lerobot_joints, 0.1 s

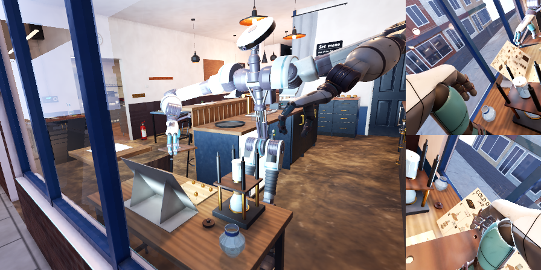R joints 61 73 -68 127 56 -45 24, 543 -238 998, 6 4 -100, 81 59 7, 75, tips 22 8 153, 34 105 155, 8 102 154. L joints 34 109 -39 128 129 -21 -40, 487 393 1155, 19 -17 -97, -74 63 -25, 68, tips 21 -14 153, 34 -102 155, 9 -102 154. Torso joints 553. Base. Camera 1310 658 1338, -73 -65 -22, -65 76 -6
{"right_j1.pos": 61.3, "right_j2.pos": 73.3, "right_j3.pos": -68.3, "right_j4.pos": 127.3, "right_j5.pos": 55.8, "right_j6.pos": -45.1, "right_j7.pos": 24.1, "right_grip.pos": 63, "right_thumb_x.pos": 21.8, "right_thumb_y.pos": 7.6, "right_thumb_z.pos": 153.1, "right_index_x.pos": 34.2, "right_index_y.pos": 104.9, "right_index_z.pos": 154.5, "right_middle_x.pos": 8.1, "right_middle_y.pos": 101.7, "right_middle_z.pos": 154.4, "left_j1.pos": 33.8, "left_j2.pos": 109.0, "left_j3.pos": -39.0, "left_j4.pos": 127.6, "left_j5.pos": 129.2, "left_j6.pos": -20.7, "left_j7.pos": -40.3, "left_grip.pos": 57, "left_thumb_x.pos": 21.3, "left_thumb_y.pos": -14.0, "left_thumb_z.pos": 153.2, "left_index_x.pos": 33.6, "left_index_y.pos": -102.0, "left_index_z.pos": 154.6, "left_middle_x.pos": 8.7, "left_middle_y.pos": -102.2, "left_middle_z.pos": 154.5, "t1.pos": 553.4, "forward.pos": 0.0, "left.pos": 0.0, "turn_left.pos": 0.0}

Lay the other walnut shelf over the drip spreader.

{"right_j1.pos": 63.6, "right_j2.pos": 67.9, "right_j3.pos": -67.6, "right_j4.pos": 128.9, "right_j5.pos": 54.8, "right_j6.pos": -52.0, "right_j7.pos": 27.8, "right_grip.pos": 51, "right_thumb_x.pos": 21.7, "right_thumb_y.pos": 24.6, "right_thumb_z.pos": 152.5, "right_index_x.pos": 32.6, "right_index_y.pos": 97.5, "right_index_z.pos": 153.9, "right_middle_x.pos": 8.5, "right_middle_y.pos": 93.6, "right_middle_z.pos": 152.8, "left_j1.pos": 33.5, "left_j2.pos": 108.7, "left_j3.pos": -39.0, "left_j4.pos": 127.4, "left_j5.pos": 129.0, "left_j6.pos": -20.7, "left_j7.pos": -40.3, "left_grip.pos": 57, "left_thumb_x.pos": 21.3, "left_thumb_y.pos": -14.1, "left_thumb_z.pos": 153.3, "left_index_x.pos": 33.6, "left_index_y.pos": -102.2, "left_index_z.pos": 154.6, "left_middle_x.pos": 8.6, "left_middle_y.pos": -102.2, "left_middle_z.pos": 154.5, "t1.pos": 554.7, "forward.pos": -0.1, "left.pos": 0.0, "turn_left.pos": 0.0}
